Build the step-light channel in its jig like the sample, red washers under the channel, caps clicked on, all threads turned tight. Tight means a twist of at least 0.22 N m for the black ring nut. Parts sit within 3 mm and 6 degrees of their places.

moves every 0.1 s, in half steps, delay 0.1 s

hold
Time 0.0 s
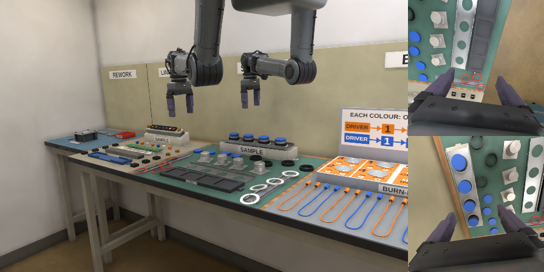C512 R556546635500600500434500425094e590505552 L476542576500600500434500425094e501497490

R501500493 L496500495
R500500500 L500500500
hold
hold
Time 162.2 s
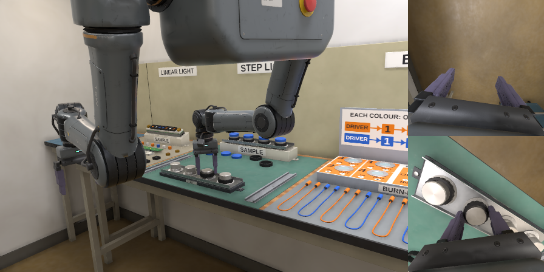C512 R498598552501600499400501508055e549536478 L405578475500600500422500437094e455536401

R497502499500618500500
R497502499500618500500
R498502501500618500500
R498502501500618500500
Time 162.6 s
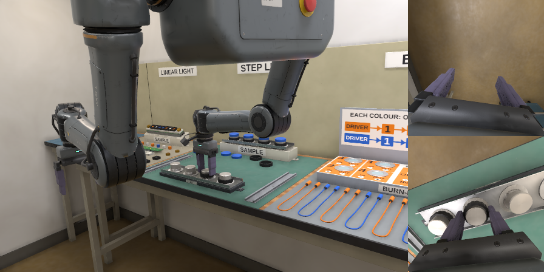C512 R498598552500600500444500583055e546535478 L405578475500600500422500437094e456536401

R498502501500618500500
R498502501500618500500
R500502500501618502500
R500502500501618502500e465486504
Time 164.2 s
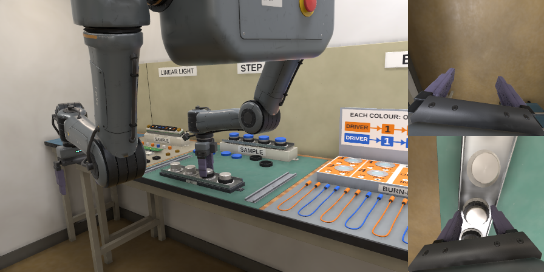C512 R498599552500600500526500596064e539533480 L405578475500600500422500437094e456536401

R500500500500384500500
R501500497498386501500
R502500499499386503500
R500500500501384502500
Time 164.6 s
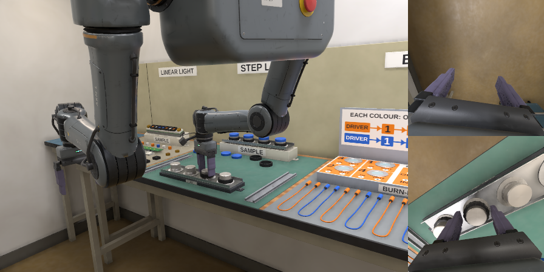C512 R498598552501600499442501581064e545535478 L405578475500600500422500437094e456536401

R500500500500384500500
R500500500500384500500
R501498502499384503500
R501500502498384501500
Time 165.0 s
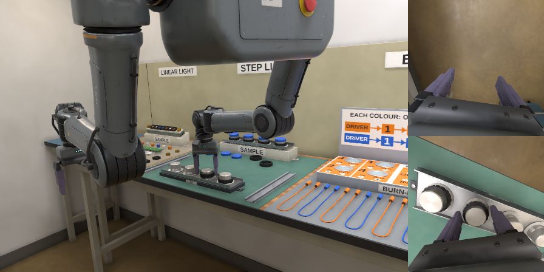C512 R498598552501600500400501505064e548536478 L405578475500600500422500437094e456536401

R500500500500384500500
R500500500500384500500
R500500500500386500500
R498500501498384501500e500492524
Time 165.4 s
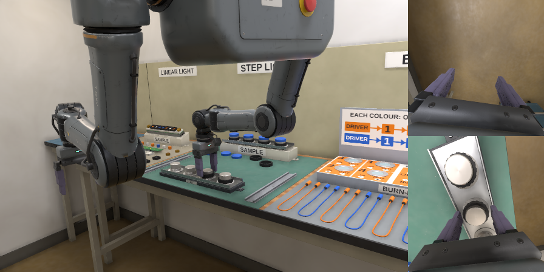C512 R498598552501600500433501425064e550536479 L405578475500600500422500437094e456536401

R500500500498384501500
R501498502498386501500
R500500500498388501500
R500500500500402500500
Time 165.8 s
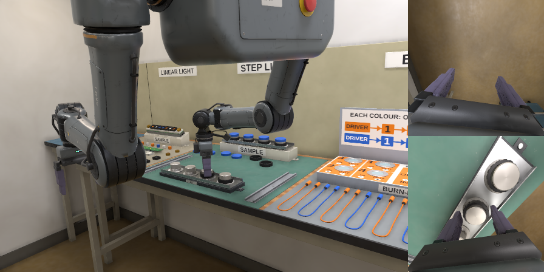C512 R498598553500600500516500401064e550534485 L405578475500600500422500437094e456536401

R500500500500424500487
R499500498498454501500
R499500498498480501500
R499500498500494500500
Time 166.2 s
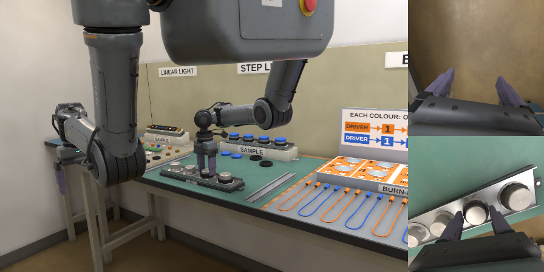C512 R498598553500600500561500420057e550532490 L405578475500600500422500437094e456536401

hold
hold
R500500500500500500494
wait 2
R500500500500532500500
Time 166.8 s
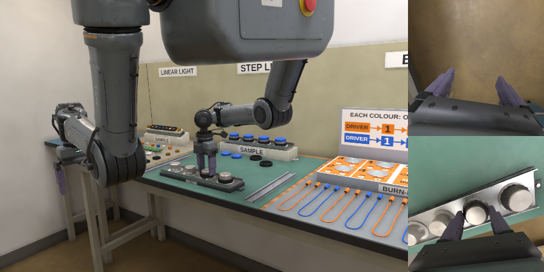C512 R498598553500600500562500421056e550531490 L405578475500600500422500437094e456536401

R500500500500566500500
R500500500500592500500
R500500500500610500500
R500500500500616500500
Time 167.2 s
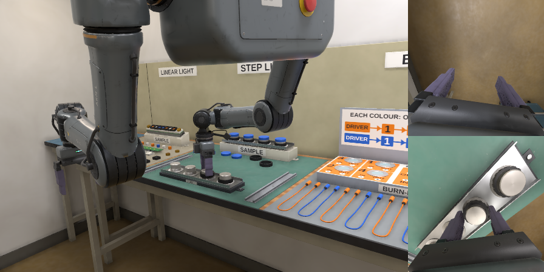C512 R498598553500600500512500401056e550533486 L405578475500600500422500437094e456536401

R500500500500616500500
R500500500500616500500
R500500500500618500500
R500500500500618500500
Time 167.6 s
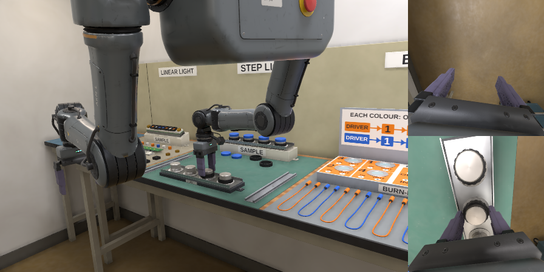C512 R498598553500600500430500428056e549535480 L405578475500600500422500437094e456536401

R499500498500616500500
R499500498500616500500
R500500500500616500500
R500500500500616500500
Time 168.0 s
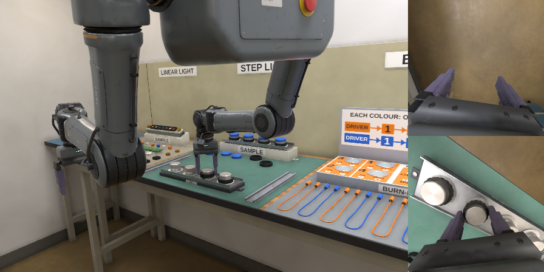C512 R498598552500600500400500510056e548536477 L405578475500600500422500437094e456536401

R498500501500616500500
R498500501499616498500
R498500501500616500500
R498500501500616500500
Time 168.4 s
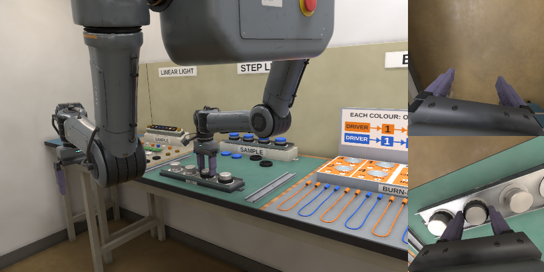C512 R498598553500600500445500584056e546535478 L405578475500600500422500437094e456536401

R498500501500614500500e482494508
R498500501500616500500
R498500501500616500500
R498500501500616500500
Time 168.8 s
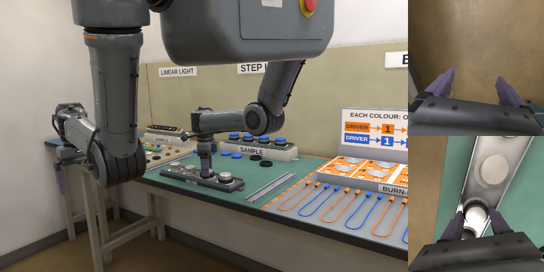C512 R498598552500600500531500595056e542534479 L405578475500600500422500437094e456536401

R498500501500612500500
R498500501500598500500
R498500501500576500510
R498500501500546500508
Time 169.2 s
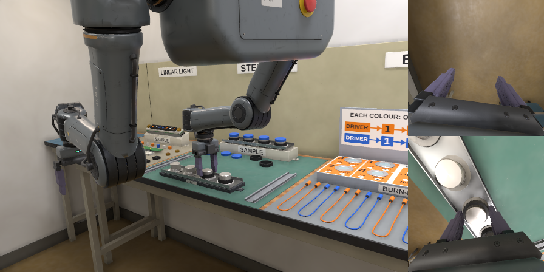C512 R498599552500600500589500545056e533530481 L405578475500600500422500437094e456536401

hold
R498500501501476502500
R498500501501438502500e533516495
R501500502500408500500
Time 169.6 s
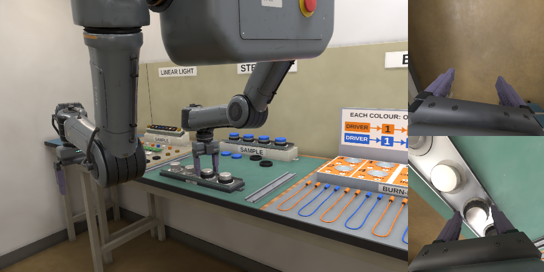C512 R498598552500600500589500545064e530529481 L405578475500600500422500437094e456536401

R504500500500392500500
R500500500500384500500
R499500498500382500500
R500500500498384501500
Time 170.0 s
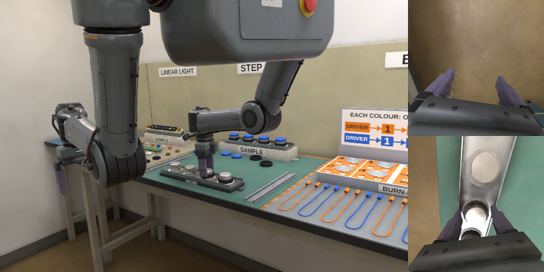C512 R498598552501600500526500596064e540533480 L405578475500600500422500437094e456536401

R501500502499386503500
R501500502501386502500
R499500498501384502500
R499500498500384500500
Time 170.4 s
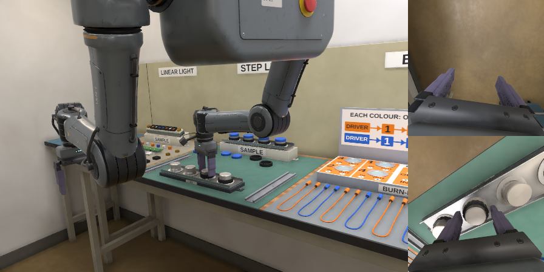C512 R498598553500600500442500581064e545535478 L405578475500600500422500437094e456536401

R500500500500384500500
R501500502498384501500
R501500502498386501500
R498500501500384500500
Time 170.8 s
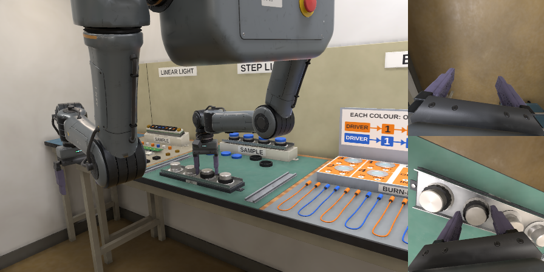C512 R498599552501600500400501505064e548536478 L405578475500600500422500437094e456536401

R500500500501384502500
R500500500498384501500
R500500500498384501500
R498498501500384500500
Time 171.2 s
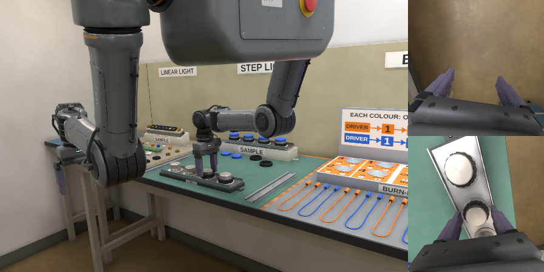C512 R498598552500600500433500425064e549536479 L405578475500600500422500437094e456536401

R500500500500386500500e502490530
R500500500500386500500
R500500500498388501500
R500500500498402501500
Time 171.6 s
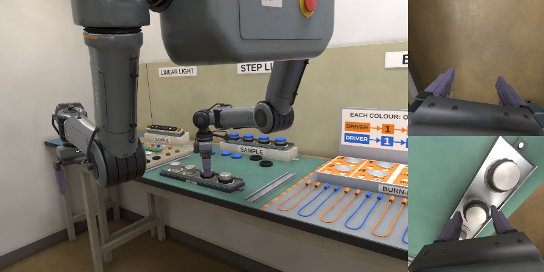C512 R498598553500600500516500401064e550534485 L405578475500600500422500437094e456536401

R500500500500424500486
R500500500500454500500
hold
R499500498498524501500
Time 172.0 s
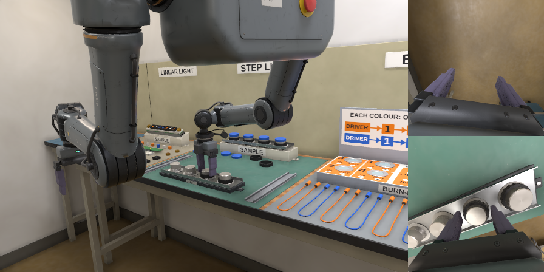C512 R498598553500600500560500420064e551531490 L405578475500600500422500437094e456536401

R499500498500562500500
R497500499500590500500
R498500501500610500500
R498500501500618500500
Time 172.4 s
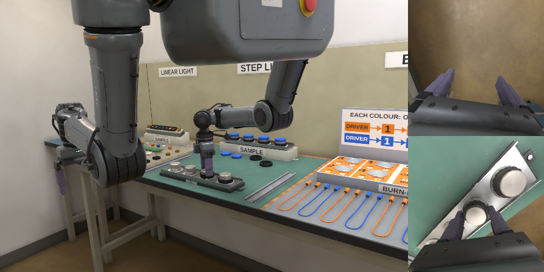C512 R498598552500600500513500401056e550533487 L405578475500600500422500437094e456536401

R498500501500618500500
R498500501500618500500
R498500501500620500500
R498500501500618500500
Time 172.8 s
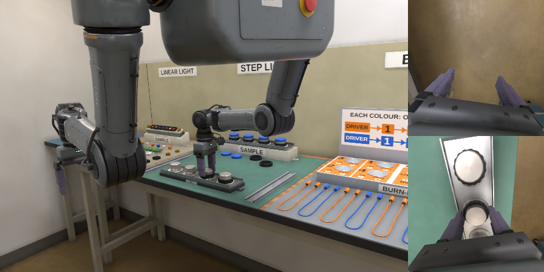C512 R498599553501600500431500428056e549535481 L405578475500600500422500437094e456536401

R498500501500618500500
R498500501502618499500
R500500500502620499500
R500500500502620499500
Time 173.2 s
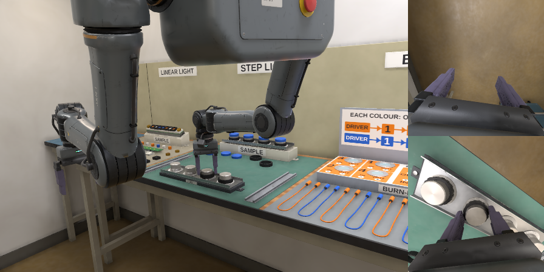C512 R498599553500600500400500508056e549536478 L405578475500600500422500437094e456536401

R500500500500618500500
R500500500500616500500
R500500500500616500500
R500500500500616500500
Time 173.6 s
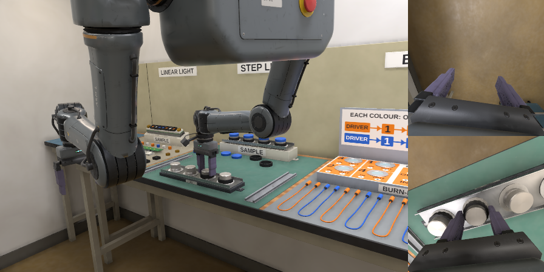C512 R498599553500600500445500583056e546535478 L405578475500600500422500437094e456536401

R500500500500616500500
R500500500500616500500
R500500500500616500500
R498500501500616500500e467486510
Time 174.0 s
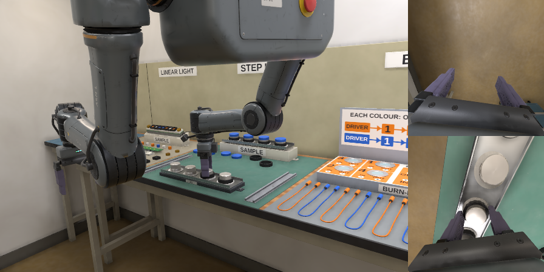C512 R498599553500600500531500595056e541533479 L405578475500600500422500437094e456536401

R498500501499612498500
R500500500500598500500
R500500500500576500510
R499500498500546500509
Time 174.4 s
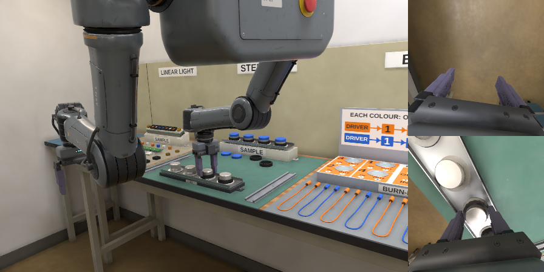C512 R498599553500600500589500545056e533530481 L405578475500600500422500437094e456536401

R500500500500520500500
hold
hold
R500500500500500500500
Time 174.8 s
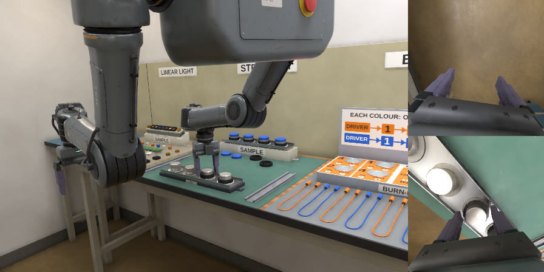C512 R498599552500600500595500531065e529529481 L405578475500600500422500437094e456536401

hold
hold
R500500500500468500500
R498500501500434500500
R500500500500408500500e544518496
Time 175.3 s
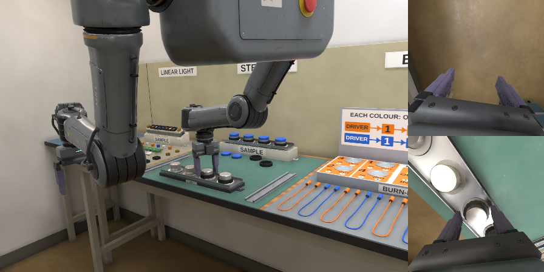C512 R498599553500600500589500546065e530529481 L405578475500600500422500437094e456536401

R502500499500392500500
R502500499500384500500
R500500500498384501500
R500500500498384501500
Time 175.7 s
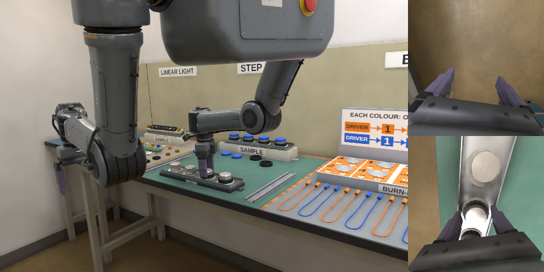C512 R498599553501600500526500596065e540533480 L405578475500600500422500437094e456536401

R500500500499384503500
R500500500501386502500
R500500500501384502500
R500500500498384501500
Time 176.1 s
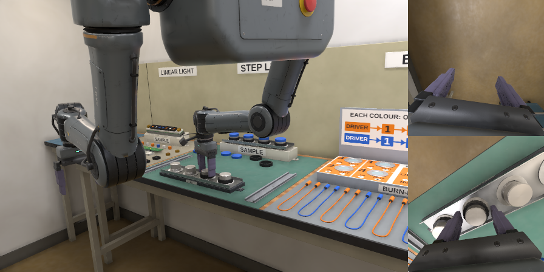C512 R498599552500600500442500581065e545535478 L405578475500600500422500437094e456536401

R500500500500384500500
R500500500500384500500
R500500500498384501500
R498500501498384501500
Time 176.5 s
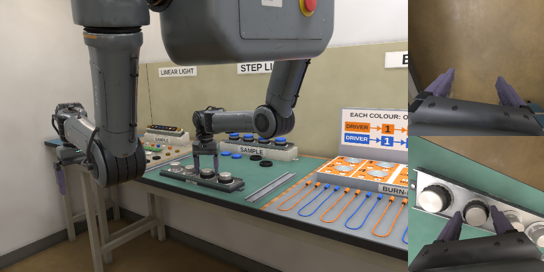C512 R498599552501600500400501505065e548536478 L405578475500600500422500437094e456536401

R498498501501386502500
R500500500501384502500
R500500500500384500500
R500500500500384500500
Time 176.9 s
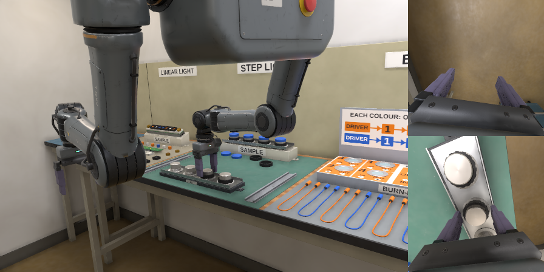C512 R498599552500600500433500425065e550535479 L405578475500600500422500437094e456536401

R500500500498384501500
R500500500497384499500e500488535
R498500501500388500500
R501500502500404500500
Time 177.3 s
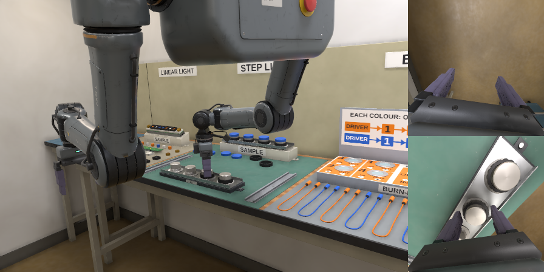C512 R498599552500600500516500401065e550534485 L405578475500600500422500437094e456536401

R502500499498424501486
R499500498498454501500
hold
R499500498500526500500
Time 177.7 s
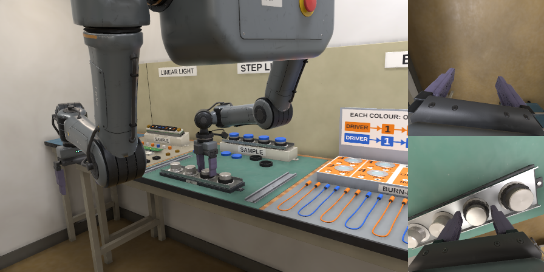C512 R498599553500600500560500420064e551531490 L405578475500600500422500437094e456536401

R500500500500562500500
R500500500500590500500
R500500500500608500500
R500500500500616500500
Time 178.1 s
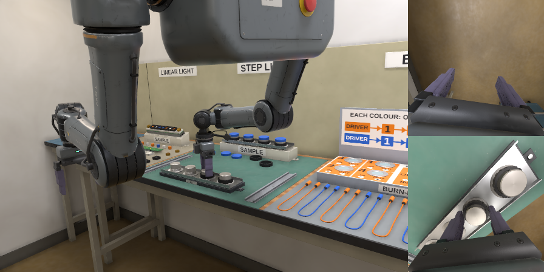C512 R498599553500600500513500401056e550533486 L405578475500600500422500437094e456536401

R500500500500618500500
R500500500500618500500
R500500500500618500500
R500500500500618500500
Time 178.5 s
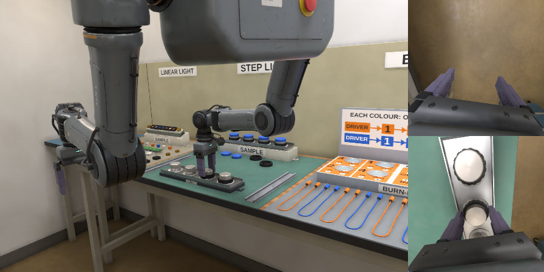C512 R498599553500600500430500428056e549535480 L405578475500600500422500437094e456536401

R500500500500616500500
R499500498500616500500
R499500498499616498500
R499500498499614498500
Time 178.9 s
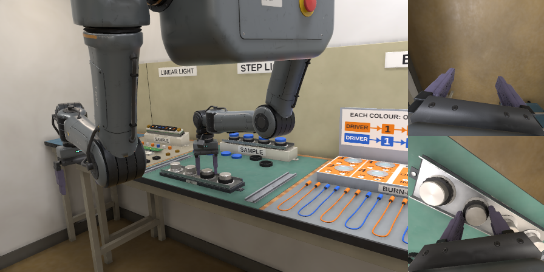C512 R498599553500600500400500510056e549536477 L405578475500600500422500437094e456536401

R500500500500614500500
R498500501500616500500
R498500501499618498500
R498500501500616500500
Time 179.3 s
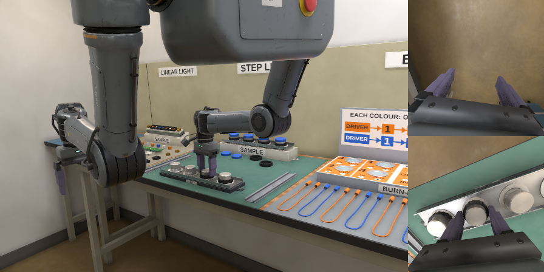C512 R498599553500600500445500584056e546535477 L405578475500600500422500437094e456536401

R498500501500614500500
R498500501498616501500e474490509
R498500501500616500500
R498500501500616500500
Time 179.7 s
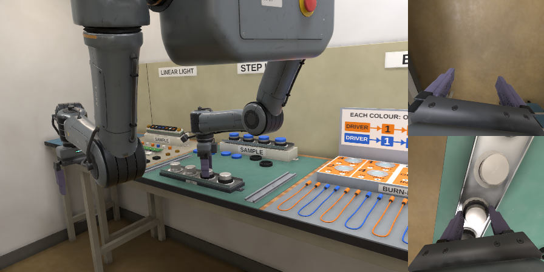C512 R498599552500600500531500595056e541533479 L405578475500600500422500437094e456536401

R498500501500612500500
R498500501500596500500
R498500501500578500510
R498500501500548500508
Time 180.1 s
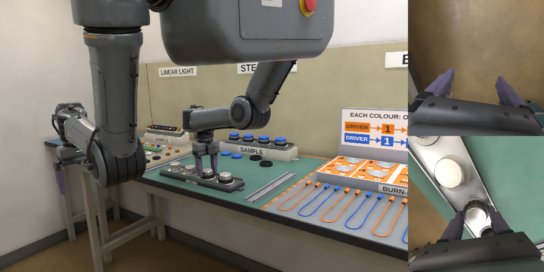C512 R498599552500600500589500545056e532530481 L405578475500600500422500437094e456536401

hold
R498500501500474500500e516508497
R498500501501438502500
R503500501500412500500
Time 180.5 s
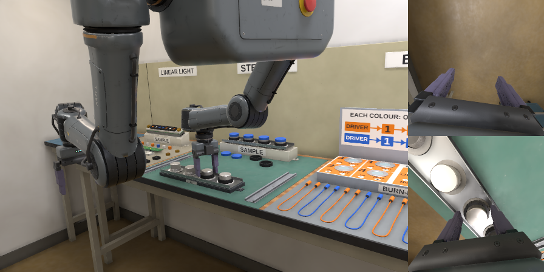C512 R498599552500600500589500546064e530529481 L405578475500600500422500437094e456536401

R503500501500394500500
R500500500500386500500
R499500498498386501500
R500500500499386503500
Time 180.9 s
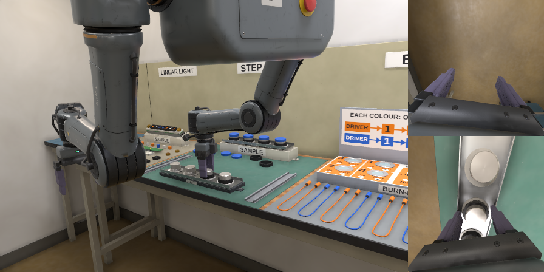C512 R498599552501600500528500596064e539533480 L405578475500600500422500437094e456536401

R500500500499388503500
R500500500500388500500
R500500500500386500500
R500500500501386502500
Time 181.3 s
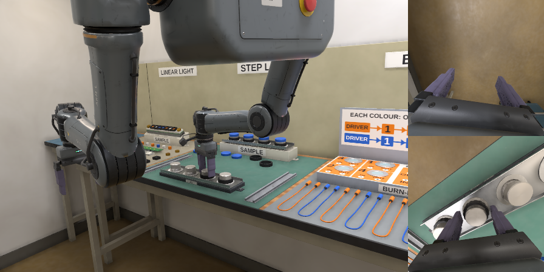C512 R498599552501600500444501583064e545535478 L405578475500600500422500437094e456536401

R500500500499386503500
R500502500498386501500
R499500503500388500500
R499498503500388500500
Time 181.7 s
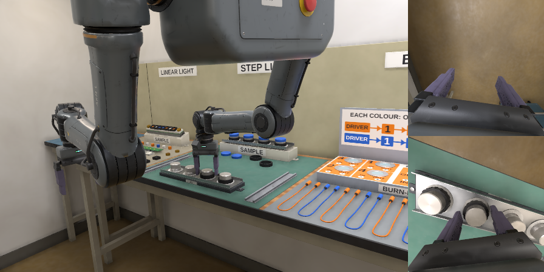C512 R498599552500600500401500510064e548536477 L405578475500600500422500437094e456536401

R500500500500386500500
R500500500498386501500
R500500500498386501500
R500500500501386502500
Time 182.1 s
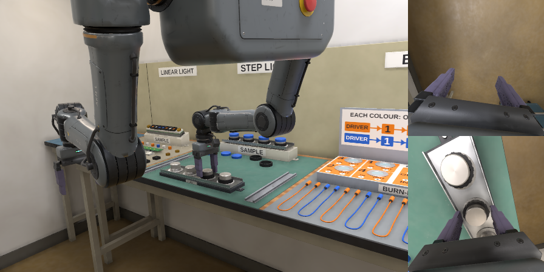C512 R498599553501600500429500430064e549535479 L405578475500600500422500437094e456536401

R500500500500388500500
R500500500500386500500e501490532
R498500501498386501500
R500500500498386501500
